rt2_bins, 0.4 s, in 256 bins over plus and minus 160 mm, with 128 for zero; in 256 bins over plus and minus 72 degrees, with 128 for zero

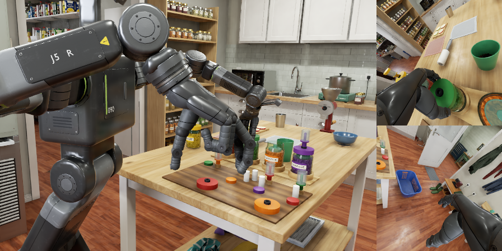R 416 -364 316, 0 0 -100, 97 26 0, 91, tips 15 -6 124, 24 100 125, 6 100 125, -10 41 66, -21 39 60. L 444 587 137, 0 0 -100, 27 -96 0, 73, tips 15 -4 125, 23 -92 126, 6 -92 125, -10 -43 56, -22 -42 50. Base. Camera 497 -830 480, -24 95 -21, 97 25 3

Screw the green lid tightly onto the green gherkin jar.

0 127 128 128 128 128 128 13 128 128 128 128 128 128 128 128 128 128 128 128 128 128 128 128 129 127 128 127 57 99 128 128 128 128 128 128 128 128 128 128 128 128 128 128 128 128 128 128
